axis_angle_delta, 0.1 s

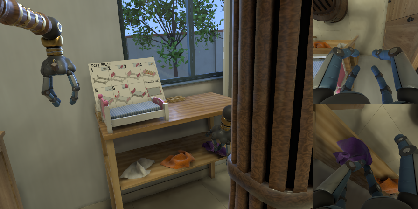R 522 -216 523, 42 -1 -91, 3 100 0, 0, tips 0 -13 182, 116 0 177, -1 5 181, -115 0 178. L 490 563 963, 0 0 -100, -69 73 0, 61, tips 0 40 178, 40 0 179, 0 -41 179, -40 0 178. Base. Camera -446 514 1144, 90 -34 -26, -37 -92 -8

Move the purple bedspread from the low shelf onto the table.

right position: -1.1 0.0 1.1; rotation: -0.46 0.79 -0.40 0.1; thumb: 0.0 1.8 -1.0; index: -0.1 0.0 0.0; middle: 0.1 -1.8 -1.0; ring: 0.0 0.0 0.1
left position: 0.0 0.0 0.0; gripper: 6.0; index: 0.1 0.1 0.1; middle: 0.1 0.0 -0.1; ring: 0.0 0.0 0.0
base: 0.0 0.0 0.0
